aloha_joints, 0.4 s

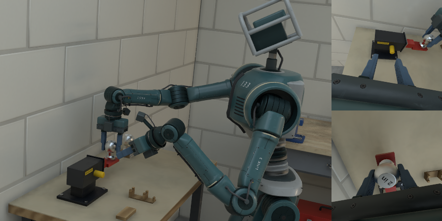R joints 74 0 -63 45 -120 96 147, 589 -28 121, 0 1 -100, -96 29 1, 50. L joints 15 27 4 120 -131 79 -11, 514 242 200, 71 -41 -57, -50 -87 1, 40. Torso joints 459. Base. Camera 398 1773 733, 0 -97 -24, -100 -2 9
[0.263, 0.475, 0.073, 2.102, -2.289, 1.383, -0.199, 0.36, 1.284, -0.008, -1.097, 0.792, -2.101, 1.683, 2.567, 0.46, 0.459, 0.000, 0.000, 0.000]

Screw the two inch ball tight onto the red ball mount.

[0.263, 0.475, 0.073, 2.102, -2.289, 1.383, -0.199, 0.36, 1.311, 0.002, -1.168, 0.789, -2.027, 1.655, 1.871, 0.59, 0.459, 0.000, 0.000, 0.000]
